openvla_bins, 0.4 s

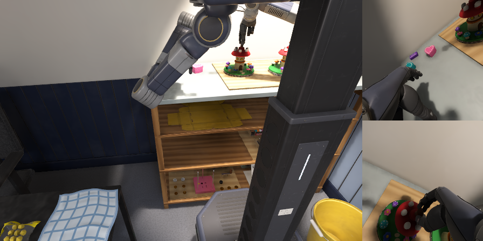R 328 -422 1099, 4 83 55, 17 -55 82, 14, tips 15 31 124, 24 60 125, 6 60 125, -10 42 56, -22 42 51. L 35 -253 970, 4 83 55, 11 55 -83, 96, tips 15 12 123, 21 -106 124, 4 -106 125, -13 -107 122, -28 -104 102. Base. Camera 1303, -3 -83 -55

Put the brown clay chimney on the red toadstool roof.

128 128 128 128 128 128 49 127 115 131 129 136 130 128 135 131 128 128 128 128 128 128 128 128 128 128 128 128 255 128 128 128 128 128 128 128 128 128 128 128 128 128 128 128 128 128 128
